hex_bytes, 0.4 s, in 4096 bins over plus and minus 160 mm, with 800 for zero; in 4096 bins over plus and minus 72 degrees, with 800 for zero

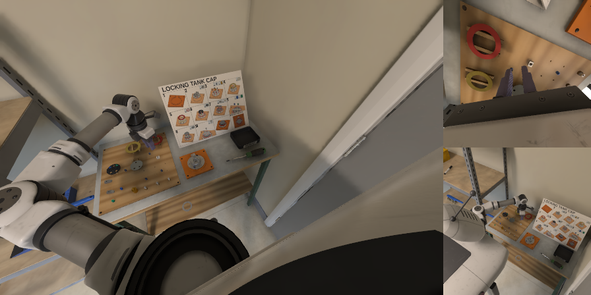R -332 520 451, 0 100 0, 86 0 -51, 20. Base. Camera 1389, 0 76 65, 100 0 0

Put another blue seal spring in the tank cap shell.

79F73791E7F680281FD14800800800
